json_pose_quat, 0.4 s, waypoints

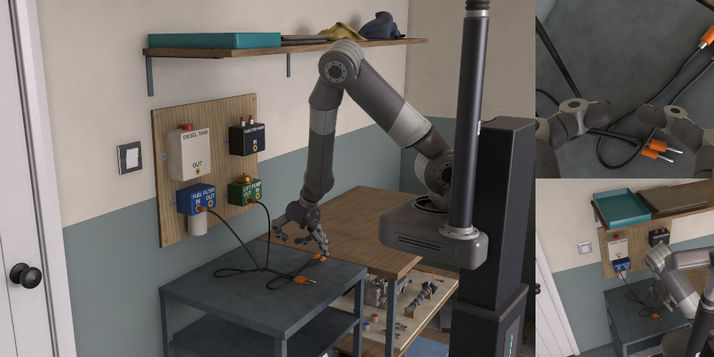R 551 30 917, 48 -11 -87, -69 -66 -30, 23, tips 0 -24 158, 30 123 159, 0 22 160, -30 125 157. Camera -529 1396 1600, 63 -73 -26, -76 -65 -1
{"arm": {"position": [0.551, 0.030, 0.917], "rotation": [0.056, -0.876, 0.410, -0.247], "gripper": 0.023, "thumb": [0.000, -0.024, 0.158], "index": [0.030, 0.123, 0.159], "middle": [0.000, 0.022, 0.160], "ring": [-0.030, 0.125, 0.157]}}

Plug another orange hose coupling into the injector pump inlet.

{"arm": {"position": [0.512, -0.065, 0.856], "rotation": [-0.118, -0.804, 0.556, -0.172], "gripper": 0.022, "index": [0.030, 0.125, 0.157], "middle": [0.000, 0.022, 0.161]}}
